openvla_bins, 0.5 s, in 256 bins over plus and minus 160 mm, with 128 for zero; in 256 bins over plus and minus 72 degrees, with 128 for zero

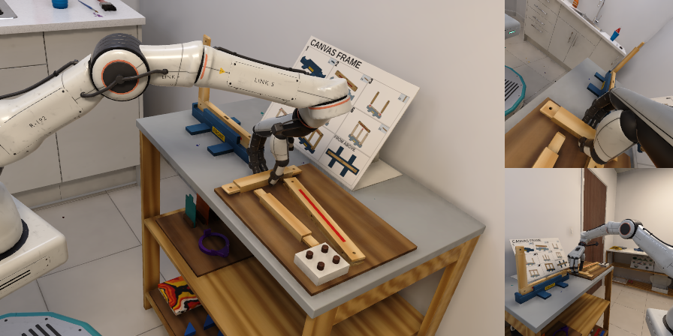R 37 15 1200, -10 85 52, -56 -48 67, 28, tips 22 44 176, 34 93 178, 9 93 177, -14 57 87, -30 57 78. Base. Camera 671, 10 -84 -52

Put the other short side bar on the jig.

128 123 125 128 128 128 24 128 128 128 128 128 128 128 128 128 127 129 124 127 129 125 128 128 128
